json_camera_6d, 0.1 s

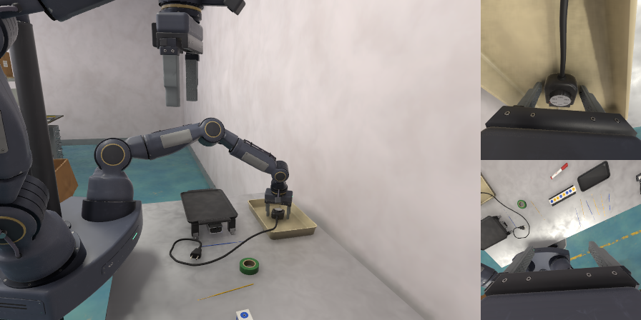R -97 -109 490, -3 96 27, -7 27 -96, 110. L 163 237 1241, 3 86 51, -97 -10 22, 75. Base. Camera 581, 3 -96 -27
{"right": {"position": [-0.097, -0.109, 0.490], "rotation": [0.997, 0.050, -0.063, -0.075, 0.271, -0.960], "gripper": 0.110}, "left": {"position": [0.163, 0.237, 1.241], "rotation": [-0.240, 0.501, -0.832, -0.970, -0.096, 0.223], "gripper": 0.075}, "base": [0.000, 0.000, 0.000]}

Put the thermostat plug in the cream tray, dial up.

{"right": {"position": [-0.098, -0.109, 0.490], "rotation": [0.997, 0.049, -0.064, -0.075, 0.272, -0.959], "gripper": 0.110}, "left": {"position": [0.163, 0.235, 1.240], "rotation": [-0.240, 0.502, -0.831, -0.970, -0.095, 0.223], "gripper": 0.075}, "base": [0.000, 0.000, 0.000]}
